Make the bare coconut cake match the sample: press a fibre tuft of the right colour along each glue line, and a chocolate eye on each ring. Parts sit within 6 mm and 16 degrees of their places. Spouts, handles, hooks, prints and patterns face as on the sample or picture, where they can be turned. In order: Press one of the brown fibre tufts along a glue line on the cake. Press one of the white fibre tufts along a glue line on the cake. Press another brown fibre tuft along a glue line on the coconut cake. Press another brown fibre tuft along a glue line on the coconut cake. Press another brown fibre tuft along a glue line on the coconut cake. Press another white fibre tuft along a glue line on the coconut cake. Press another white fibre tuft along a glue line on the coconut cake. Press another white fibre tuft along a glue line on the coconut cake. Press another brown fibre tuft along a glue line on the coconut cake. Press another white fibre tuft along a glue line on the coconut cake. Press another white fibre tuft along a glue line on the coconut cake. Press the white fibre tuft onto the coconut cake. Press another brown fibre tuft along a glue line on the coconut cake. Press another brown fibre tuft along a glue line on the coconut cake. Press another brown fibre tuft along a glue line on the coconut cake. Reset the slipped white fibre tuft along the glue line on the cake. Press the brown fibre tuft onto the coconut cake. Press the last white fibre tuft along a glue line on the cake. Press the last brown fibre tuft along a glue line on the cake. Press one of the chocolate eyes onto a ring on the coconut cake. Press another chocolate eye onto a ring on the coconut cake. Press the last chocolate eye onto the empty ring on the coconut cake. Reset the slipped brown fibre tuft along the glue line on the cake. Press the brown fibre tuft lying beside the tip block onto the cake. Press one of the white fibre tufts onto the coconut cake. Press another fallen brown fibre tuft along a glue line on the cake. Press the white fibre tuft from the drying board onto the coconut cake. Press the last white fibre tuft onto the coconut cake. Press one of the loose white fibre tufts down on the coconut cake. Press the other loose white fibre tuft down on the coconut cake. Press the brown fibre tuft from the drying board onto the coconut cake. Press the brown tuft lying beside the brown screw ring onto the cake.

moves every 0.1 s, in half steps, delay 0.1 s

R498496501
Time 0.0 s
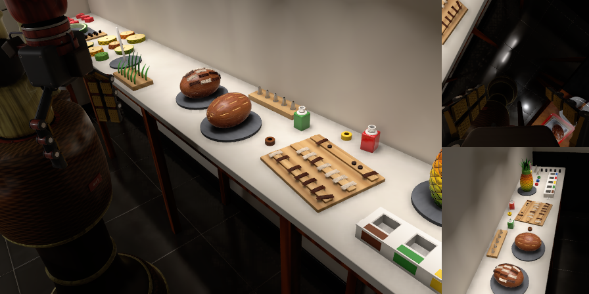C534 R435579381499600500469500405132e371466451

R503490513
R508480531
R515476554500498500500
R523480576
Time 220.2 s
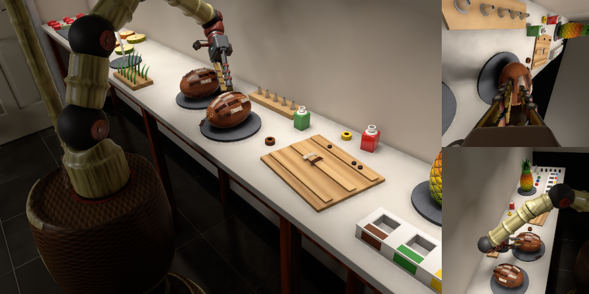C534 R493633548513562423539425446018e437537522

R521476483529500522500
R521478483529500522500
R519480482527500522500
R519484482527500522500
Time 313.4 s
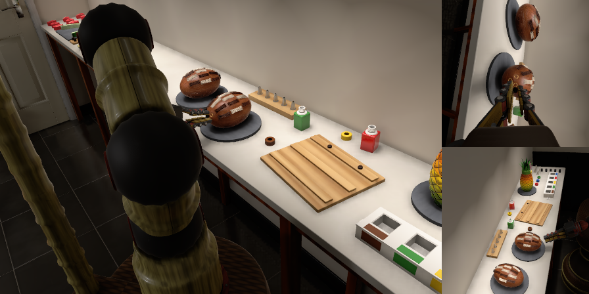C534 R472641506558536573518407531011e456539388

R504494499500498500500
hold
hold
hold
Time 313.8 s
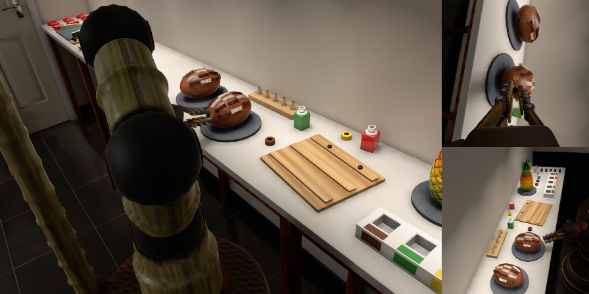C534 R473640506557536574518407532011e457539388

hold
hold
R505496495
hold
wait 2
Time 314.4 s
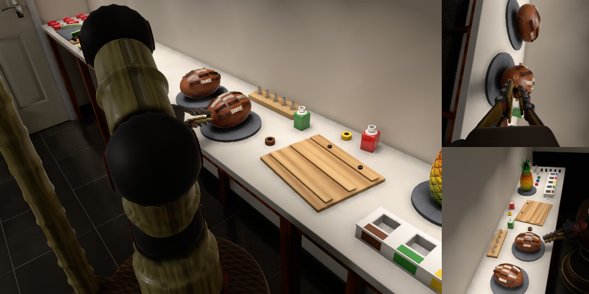C534 R473641506557536573518407532011e457539387

R506502508501502498500
R512506516
R511506513
R507502504
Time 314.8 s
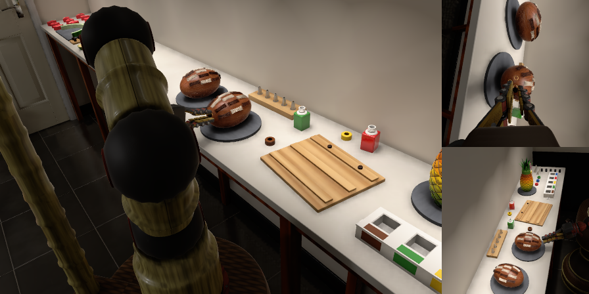C534 R475642509558536573517407532011e456541390

R505498497
R503496497
hold
hold
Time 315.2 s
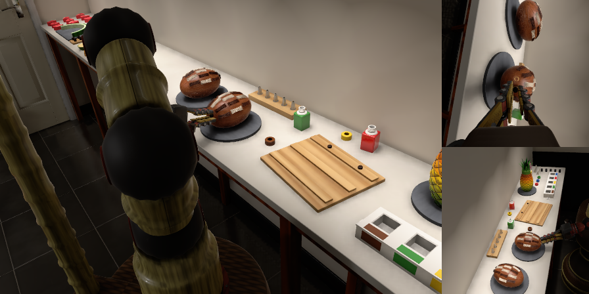C534 R475642509558535573517407532011e457541390

hold
R502498499
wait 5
R502496499502500501511
hold
hold
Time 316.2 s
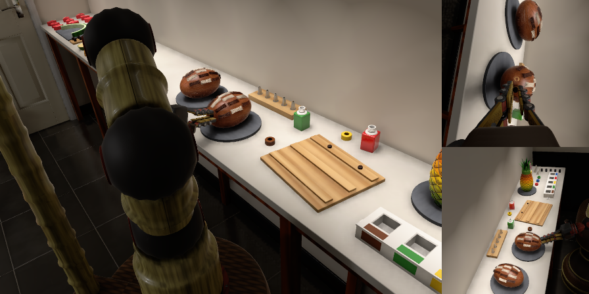C534 R475642509558535573517407531011e457541391

hold
hold
hold
hold
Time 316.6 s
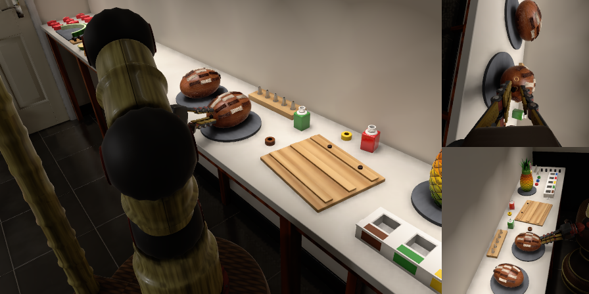C534 R475642509558535573517406531022e457541391

hold
hold
hold
hold
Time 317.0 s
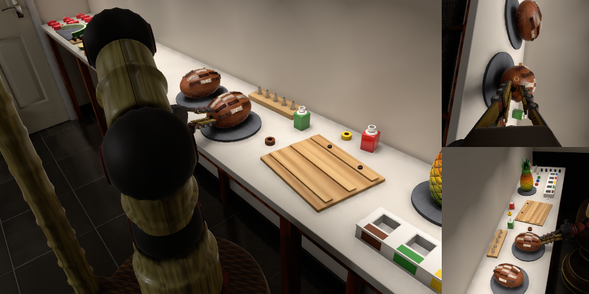C534 R475642509558535573517407531022e457541391

R501496498
hold
hold
R501496496
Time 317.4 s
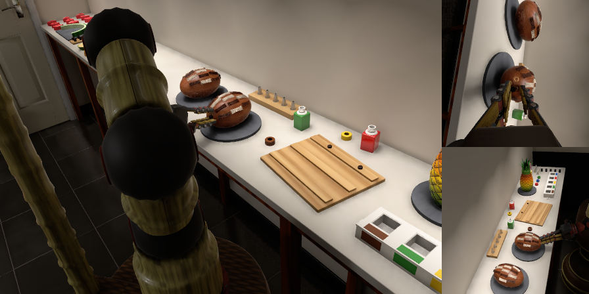C534 R475642509558535573517407531022e457541391

hold
hold
hold
hold
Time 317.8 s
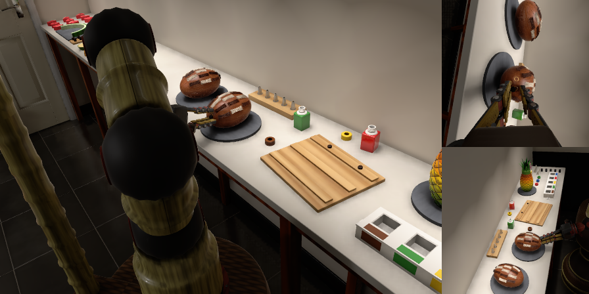C534 R475642509558535573517406531022e457541390

R501498498500500500493
hold
R502496499
hold
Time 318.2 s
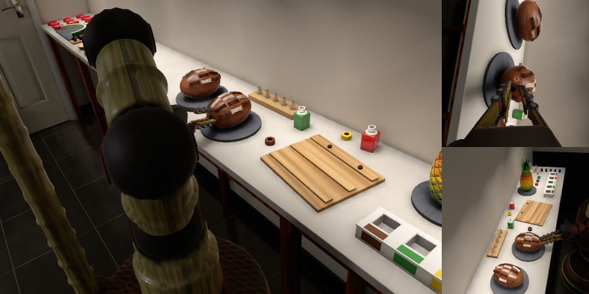C534 R475642509558535573517407531022e457541391

hold
hold
R501496496501500498494
hold
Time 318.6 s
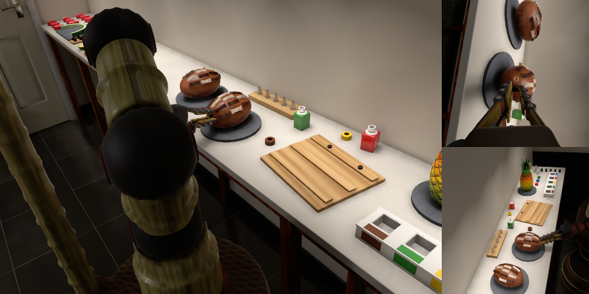C534 R475642509558535573517406531012e457541391

R501498498500500500500
hold
R502496499500500500497
hold
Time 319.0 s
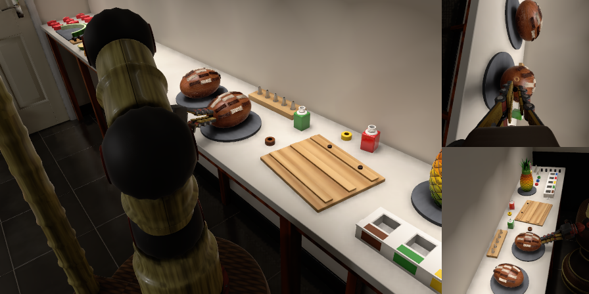C534 R475642509559535573517406531010e456541391

hold
hold
R502496499
hold
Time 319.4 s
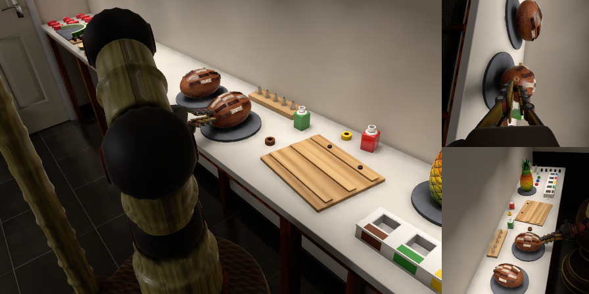C534 R475642509558535573517406531010e457541391

hold
R502496499500500500511
hold
hold
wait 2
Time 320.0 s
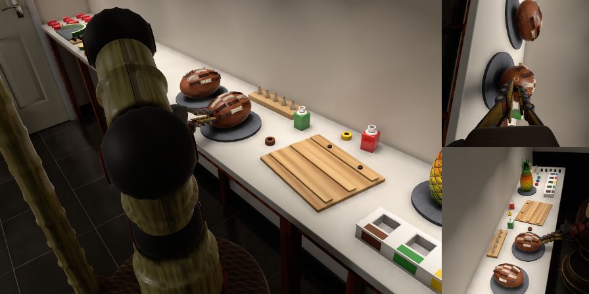C534 R476642509558535573517407531012e457541391

hold
hold
hold
hold
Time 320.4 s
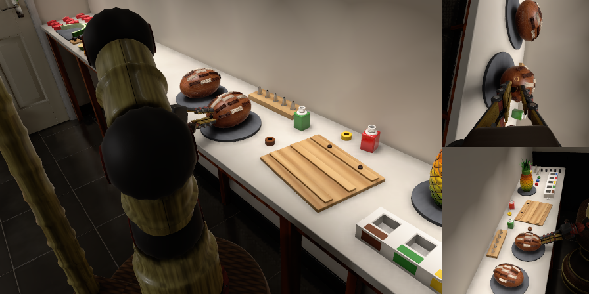C534 R475642509558535573517407531021e457541391

hold
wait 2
R501496496
hold
hold
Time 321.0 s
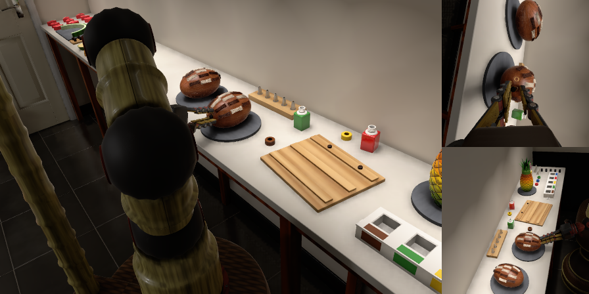C534 R475642509558535573517407532021e457541391

R501496498502500501493
hold
R501498498500500500500
hold
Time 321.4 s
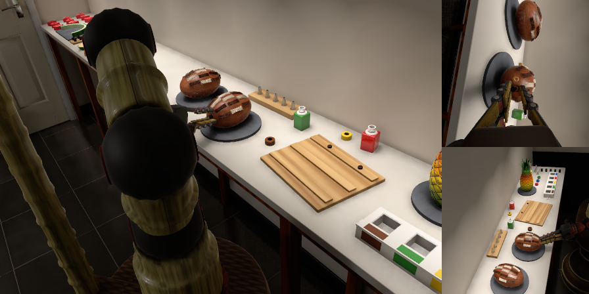C534 R475642509558535573517406531020e456541391

R502496499
hold
R503496497500500500495
hold
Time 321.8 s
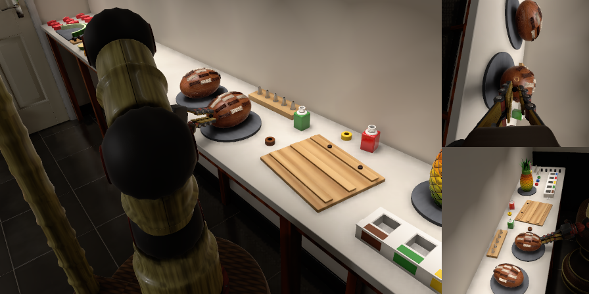C534 R475642509558535573517406531013e457541391

R501496498
hold
R501496498500500500497
hold
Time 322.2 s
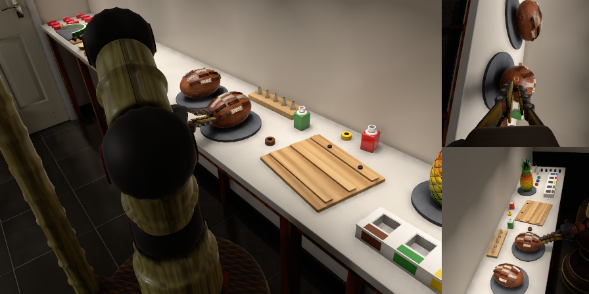C534 R475642509558535573517407531011e457541391

hold
hold
R502498499
hold
R502498499
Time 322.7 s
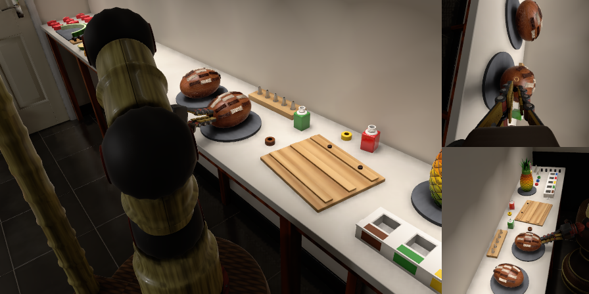C534 R475642510558535573517407531010e456541391

hold
hold
hold
R504498499
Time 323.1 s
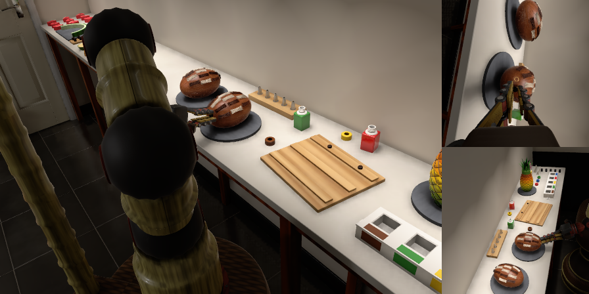C534 R475642510558535573516406531010e456541391

hold
hold
R501496498
hold
hold
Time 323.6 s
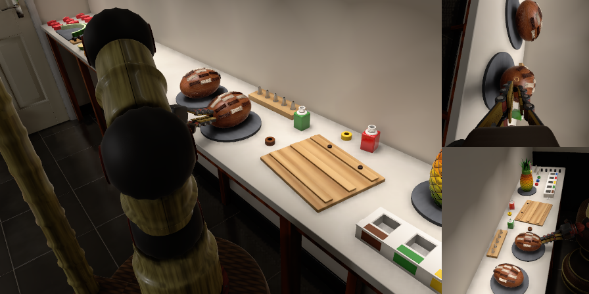C534 R475642510558535573517407531010e457541391

hold
R502496499500500500511
hold
hold
hold
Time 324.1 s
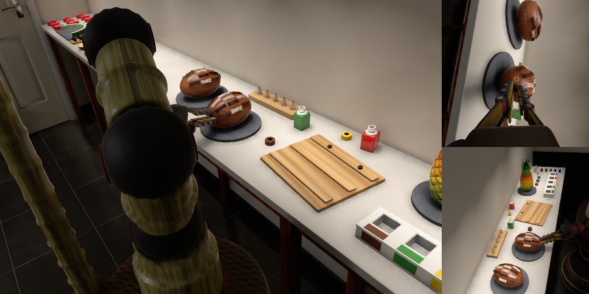C534 R475642510559535573516407532013e457541391

hold
hold
hold
hold
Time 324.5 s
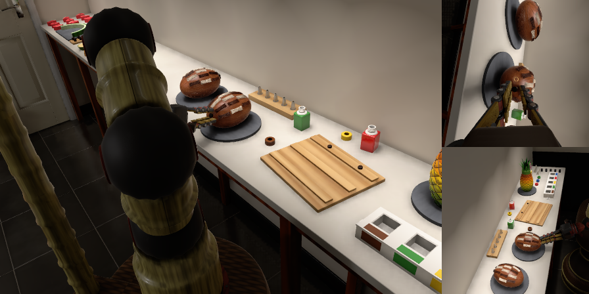C534 R475642510559535573516407532021e456541391

hold
hold
hold
hold
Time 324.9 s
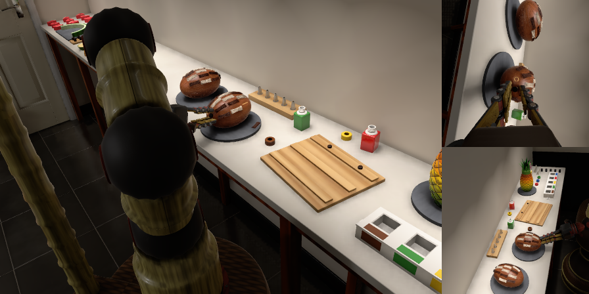C534 R475642510559535573517407532021e457541391

hold
hold
R502498499502500501500
hold
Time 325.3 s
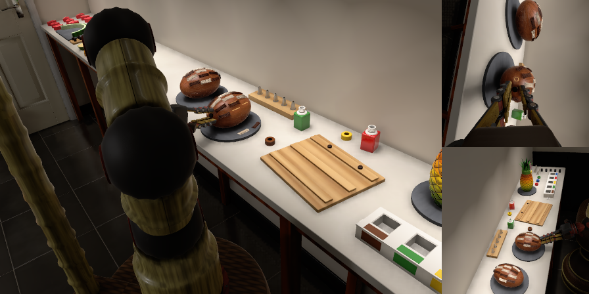C534 R476642510558535573517406531021e457541391

hold
hold
hold
hold
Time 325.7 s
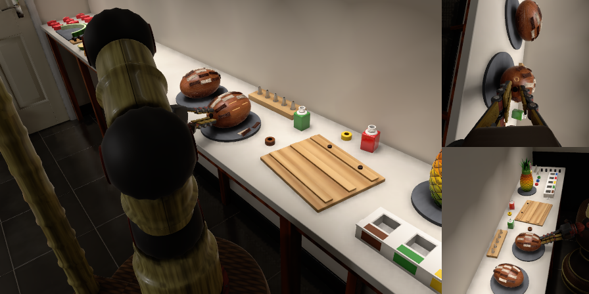C534 R476642510558535573517406531021e457541391

hold
hold
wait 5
R495492488
R489486479499502502497
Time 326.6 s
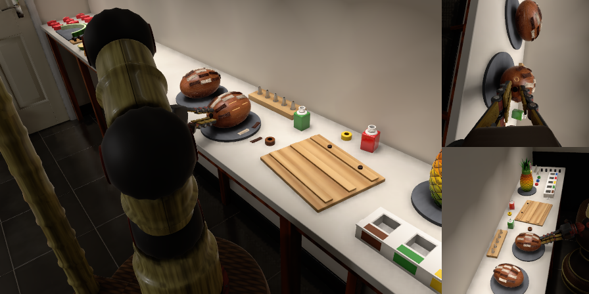C534 R475642509558535573517406531021e457541390

R495476470498506506500
R509470465499510510500
R530466464498516514500
R551466464497522520500
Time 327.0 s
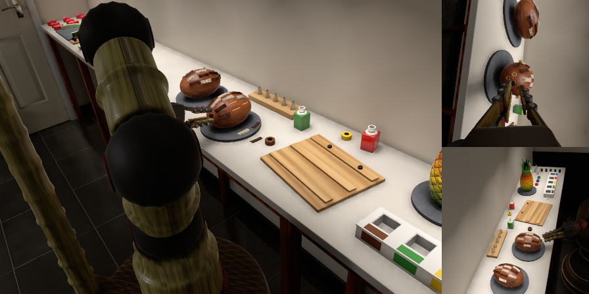C534 R476638503560538570523408531018e458536384

R562470469498524522500
R565478472498526524500
R565486474496528524500
R564488477496528524500
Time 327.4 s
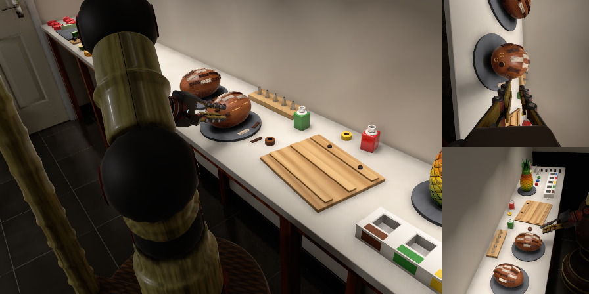C534 R489633497564550558544414526018e462529378

R562494477496528524500
R561496479498528524500
R561496481498526524500
R558498482498526524500
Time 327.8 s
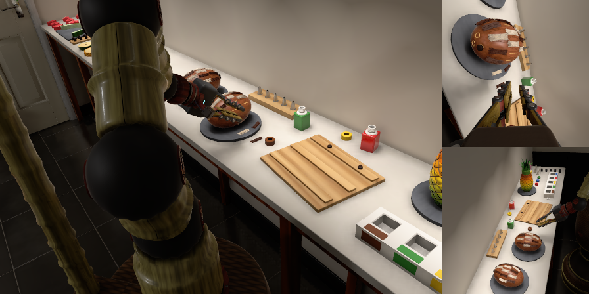C534 R502632492564564543563425517018e465525378

R559500480496528524500
R558500482496528524500
R558502484498526524500
R556504484498526524500
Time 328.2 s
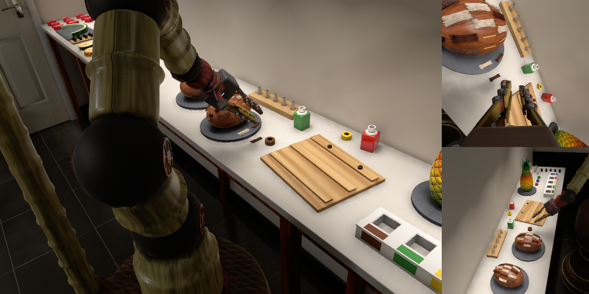C534 R515633489558576529579438504018e468522382

R558504482498526524500
R558506482496526524500
R558508482496526524500
R560508483496526522500
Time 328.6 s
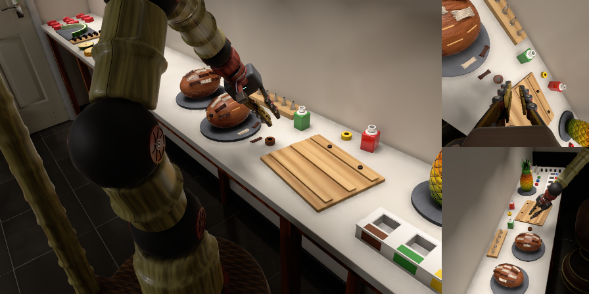C534 R527635485547587516588454489018e473520388

R563510481498526522500
R563512481498526524500
R563514479496526524500
R567516480496526522500
